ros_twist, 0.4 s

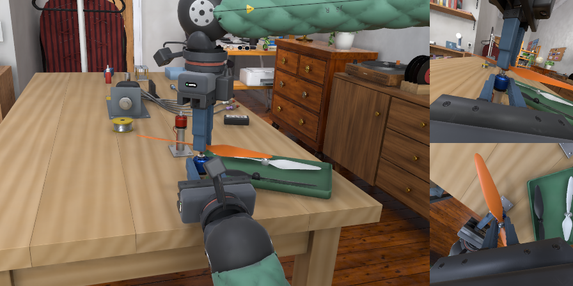R 930 82 117, 0 0 -100, 71 -71 0, 16. L 928 84 74, 97 -18 17, -18 -98 0, 28. Camera 350 353 341, 84 -43 -33, -44 -90 4

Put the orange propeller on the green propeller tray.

right_twist: {linear: {x: 0.008, y: -0.015, z: 0.069}, angular: {x: 0.00, y: 0.00, z: -0.44}}
right_gripper: {position: 0.000}
left_twist: {linear: {x: -0.060, y: 0.013, z: -0.001}, angular: {x: 0.00, y: -0.02, z: -0.01}}
left_gripper: {position: 0.056}
